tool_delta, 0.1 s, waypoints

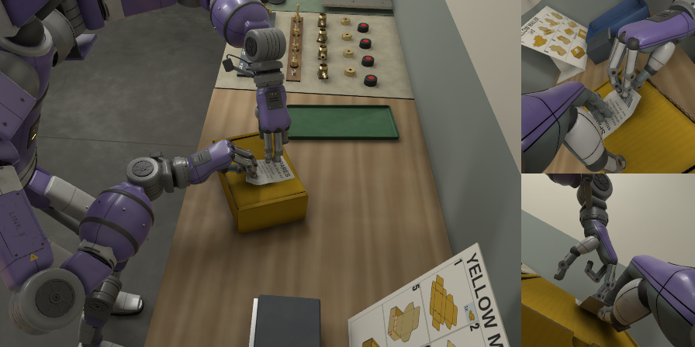R -21 703 716, 75 62 24, 59 -79 17, 0, tips 16 39 124, 23 48 125, 5 50 125, -13 47 122. L 20 704 784, -3 100 6, -26 -6 96, 61, tips 15 -9 124, 24 -84 125, 6 -86 125, -10 -40 66. Base. Camera 813, 1 71 70, 100 -1 0

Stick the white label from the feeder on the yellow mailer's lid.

R501500500500500500501t503520492i498490496m500494497r500500500 L494491515498500498499t500500500i500499500m500501500r500499500 B500500500
